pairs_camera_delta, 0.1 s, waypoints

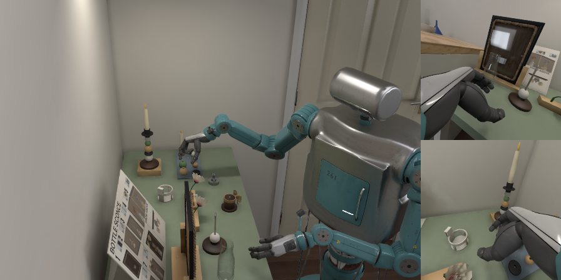R -103 83 1764, -32 95 -3, -84 -27 47, 31, tips 15 15 124, 15 79 125, 6 43 74. L 165 372 1410, -74 19 64, 59 -27 76, 54, tips 15 -12 124, 21 -81 125, 4 -81 125. Base. Camera 1068, 2 -88 -48

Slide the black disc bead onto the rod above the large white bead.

R: position x=+5 y=+5 z=+30 rotation rx=-0.5 ry=+2.3 rz=+2.6 grip=-1 thumb thumb_x=+0 thumb_y=+0 thumb_z=+0 index index_x=+1 index_y=-1 index_z=+0 middle middle_x=+0 middle_y=+0 middle_z=+0 | L: position x=+0 y=-1 z=+0 thumb thumb_x=+0 thumb_y=+0 thumb_z=+0 index index_x=+0 index_y=+0 index_z=+0 middle middle_x=+0 middle_y=+0 middle_z=+0 | base forward=+0 left=+0 turn_left=+0.0
